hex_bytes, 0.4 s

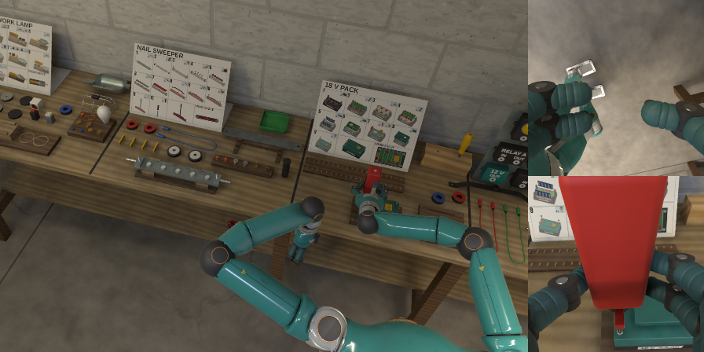R 441 1275 1052, 23 38 90, 97 -2 -24, 35, tips 0 -25 145, 12 27 147, -12 27 146. L 198 1313 805, 0 100 1, 56 0 83, 33, tips 0 26 129, 12 -24 131, -12 -24 131. Base. Camera 1485, 5 76 65, 100 -6 0

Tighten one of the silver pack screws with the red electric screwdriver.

7FA7FF800800800800D65800800800800800800800800800800800800800800800BB7800800800800800800800800800800800800
